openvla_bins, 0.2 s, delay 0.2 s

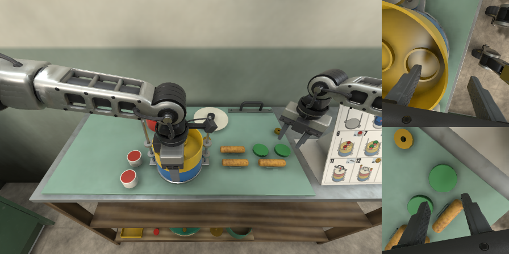R 324 43 547, 0 69 72, 77 46 -45, 45. L -39 102 453, 0 69 72, 0 72 -69, 68. Base. Head 0 46. Camera 519, 0 -69 -72

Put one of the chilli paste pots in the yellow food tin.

128 128 128 128 128 128 105 121 111 110 128 120 120 157 128 128 128 128 128
